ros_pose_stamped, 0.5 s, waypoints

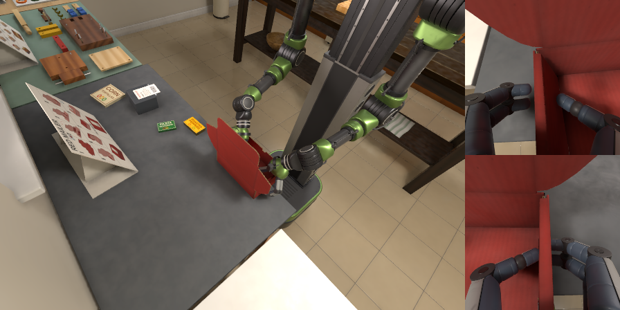R 506 -117 19, 65 -3 -76, 6 -99 10, 4, tips 0 -11 128, 12 12 131, -12 9 130. L 510 118 31, 67 2 -74, -14 -98 -15, 34, tips 0 28 130, 12 -23 130, -12 -24 130. Base. Camera 943 341 864, -44 -41 -80, -76 65 8
right_pose: {position: {x: 0.5060, y: -0.1174, z: 0.0189}, orientation: {x: 0.938, y: 0.045, z: 0.343, w: 0.034}}
right_gripper: {position: 0.0041}
right_thumb: {thumb_x: 0.0000, thumb_y: -0.0106, thumb_z: 0.1278}
right_index: {index_x: 0.0115, index_y: 0.0118, index_z: 0.1314}
right_middle: {middle_x: -0.0115, middle_y: 0.0095, middle_z: 0.1295}
left_pose: {position: {x: 0.5097, y: 0.1183, z: 0.0312}, orientation: {x: -0.929, y: 0.093, z: -0.354, w: 0.047}}
left_gripper: {position: 0.0341}
left_thumb: {thumb_x: 0.0000, thumb_y: 0.0277, thumb_z: 0.1296}
left_index: {index_x: 0.0115, index_y: -0.0233, index_z: 0.1302}
left_middle: {middle_x: -0.0115, middle_y: -0.0236, middle_z: 0.1298}
base: {forward: 0.0000, left: 0.0000, turn_left: 0.000}

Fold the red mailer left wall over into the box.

right_pose: {position: {x: 0.5055, y: -0.1189, z: 0.0135}, orientation: {x: 0.934, y: 0.045, z: 0.352, w: 0.036}}
right_gripper: {position: 0.0000}
right_thumb: {thumb_x: 0.0000, thumb_y: 0.0006, thumb_z: 0.1204}
right_index: {index_x: 0.0115, index_y: 0.0024, index_z: 0.1269}
right_middle: {middle_x: -0.0115, middle_y: 0.0019, middle_z: 0.1254}
left_pose: {position: {x: 0.5103, y: 0.1185, z: 0.0319}, orientation: {x: -0.932, y: 0.070, z: -0.354, w: 0.036}}
left_gripper: {position: 0.0043}
left_thumb: {thumb_x: 0.0000, thumb_y: 0.0082, thumb_z: 0.1199}
left_index: {index_x: 0.0115, index_y: -0.0110, index_z: 0.1253}
left_middle: {middle_x: -0.0115, middle_y: -0.0114, middle_z: 0.1253}
